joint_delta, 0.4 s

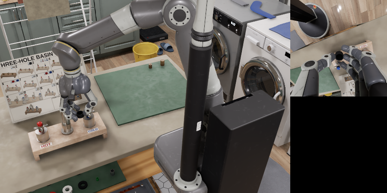R joints -30 13 24 106 -27 74 -29, 369 372 264, 0 -1 -100, 43 90 -1, 22, tips 0 -22 175, 30 16 177, 0 24 179, -30 16 177. Torso joints 813. Base. Camera -586 558 1054, 71 -35 -61, -45 -89 -2

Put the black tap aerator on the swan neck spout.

R444592518449469459541485t500504499i500501500m500492498r500501500 B500500500
